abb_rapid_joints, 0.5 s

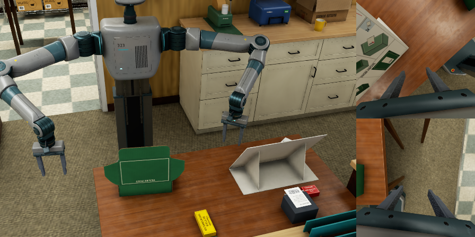R joints 88 63 -113 104 83 -66 46, 545 -420 144, 0 0 -100, -6 -100 0, 84. L joints 90 77 -122 116 75 -62 11, 432 475 118, 0 0 -100, -53 -85 0, 71. Torso joints 826. Base. Camera 1879 -125 1339, -80 17 -58, 19 98 2
T_ROB_R: MoveAbsJ [88.2,62.5,-112.8,103.9,82.6,-66.3,46.3], vmax, fine, tool0;
T_ROB_R: g_MoveTo 84.3;
T_ROB_L: MoveAbsJ [90.3,77.2,-122.0,116.1,75.0,-61.5,11.0], vmax, fine, tool0;
T_ROB_L: g_MoveTo 71.5;
Set_torso [826.3];
Set_base [0.0,0.0,0.0];

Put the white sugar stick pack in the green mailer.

T_ROB_R: MoveAbsJ [88.2,62.5,-112.8,103.8,82.6,-66.3,46.3], vmax, fine, tool0;
T_ROB_L: MoveAbsJ [89.1,87.9,-118.7,98.3,85.0,-61.0,-29.8], vmax, fine, tool0;
